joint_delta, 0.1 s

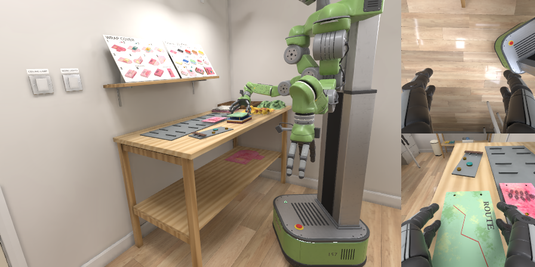R joints 48 -39 94 43 106 -138 49, 425 -295 65, 41 68 -60, 86 -52 0, 108, tips 18 -62 147, 18 62 147, -18 62 146, -18 -62 146. L joints 56 -27 79 58 124 142 124, 290 510 6, 0 0 -100, -56 -83 0, 126, tips 18 74 147, 18 -74 147, -18 -74 147, -18 74 147. Torso joints 626. Base. Camera 561 1222 324, 9 -96 -25, -99 -8 -7

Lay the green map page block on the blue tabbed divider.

R500502487504491509487499t500500500i500500500m500462500r500538500 B500500500
